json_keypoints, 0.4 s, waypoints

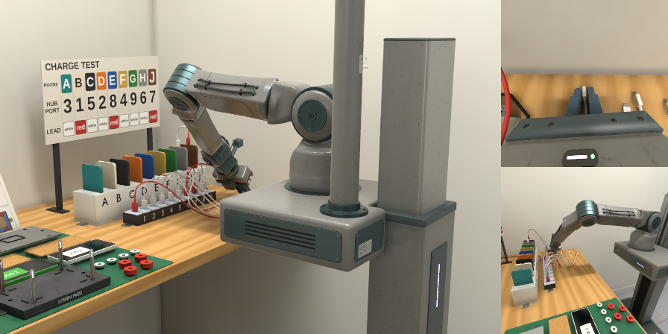R 594 -409 16, 11 -74 -67, -99 -15 0, 13. Base. Camera -658 1197 503, 59 -78 -20, -79 -61 0
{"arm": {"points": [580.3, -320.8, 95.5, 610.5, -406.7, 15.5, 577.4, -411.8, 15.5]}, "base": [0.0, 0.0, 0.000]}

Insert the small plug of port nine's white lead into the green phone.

{"arm": {"points": [577.9, -321.6, 101.9, 601.3, -408.1, 21.4, 581.2, -411.1, 21.4]}}
